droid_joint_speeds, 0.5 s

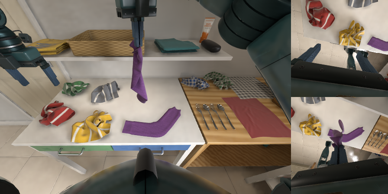R joints 118 -6 -87 41 -71 111 21, 512 25 1258, 0 0 -100, 50 -87 0, 3. L joints -27 125 27 93 120 -84 17, 441 405 1138, 0 0 -100, 0 -100 0, 110. Torso joints 434. Base. Head 0 43. Camera 112 0 1367, 73 0 -68, 0 -100 0

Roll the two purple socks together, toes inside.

[-0.01, -0.01, 0.01, 0.11, 0.03, -0.04, 0.22, 1.00, 0.00, 0.00, 0.00, 0.00, 0.00, 0.00, 0.00, 0.00, 0.000, 0.000, 0.000, 0.000, 0.00, 0.00]
